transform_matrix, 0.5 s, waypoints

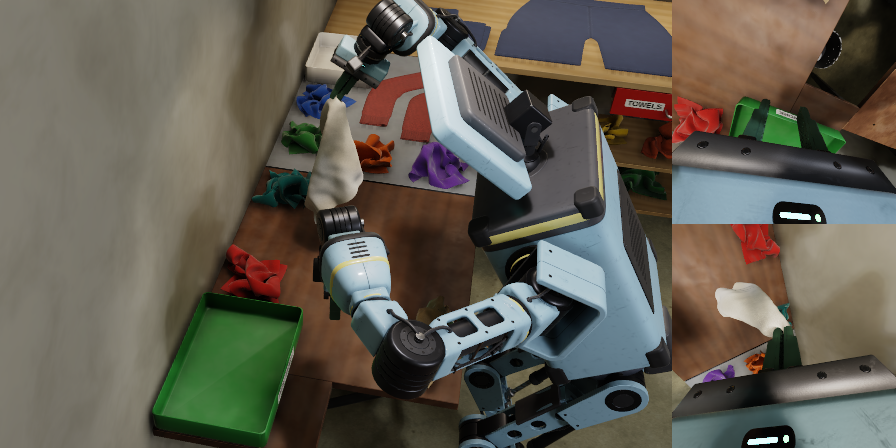R 526 -138 412, 48 0 -88, 88 0 48, 2. L 450 238 170, 1 0 -100, -18 98 0, 39. Base. Camera 260 1348 1387, 13 -74 -67, -98 -20 3
right matrix: 0.003 0.879 0.477 0.526 1.000 -0.003 -0.001 -0.138 0.001 0.477 -0.879 0.412; gripper: 0.002
left matrix: -0.984 -0.177 0.006 0.450 -0.177 0.984 0.004 0.238 -0.006 0.003 -1.000 0.170; gripper: 0.039
base: 0.000 0.000 0.000

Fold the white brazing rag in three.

right matrix: 0.207 0.853 0.480 0.526 0.971 -0.239 0.004 -0.139 0.118 0.465 -0.877 0.412; gripper: 0.000
left matrix: -0.952 -0.308 0.002 0.456 -0.305 0.944 -0.124 0.228 0.036 -0.119 -0.992 0.176
